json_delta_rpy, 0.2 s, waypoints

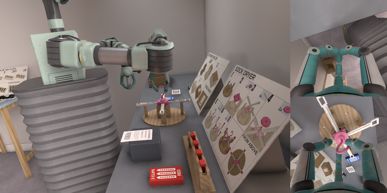R 459 -134 164, 0 1 -100, -15 99 1, 40, tips 0 -27 147, 24 14 146, -24 14 146. L 347 180 108, 0 0 -100, -16 -99 0, 0, tips 0 8 133, 7 -3 133, -7 -3 134. Base. Camera 138 -1005 431, 24 92 -31, 95 -29 -12

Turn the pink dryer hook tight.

{"right": {"position": {"x": -1.0, "y": -0.2, "z": -0.3}, "rotation": {"roll": 0.0, "pitch": 0.1, "yaw": -4.0}, "grip": 0.27, "thumb": {"thumb_x": 0.0, "thumb_y": 0.8, "thumb_z": 0.0}, "index": {"index_x": -0.2, "index_y": 1.6, "index_z": 0.1}, "middle": {"middle_x": 1.2, "middle_y": -1.2, "middle_z": -0.5}}, "left": {"position": {"x": -0.1, "y": 0.0, "z": 0.0}, "thumb": {"thumb_x": 0.0, "thumb_y": -2.8, "thumb_z": -1.7}, "index": {"index_x": -4.7, "index_y": 2.7, "index_z": -3.2}, "middle": {"middle_x": 4.8, "middle_y": 1.4, "middle_z": -2.7}}, "base": {"forward": 0.0, "left": 0.1, "turn_left": 0.0}}
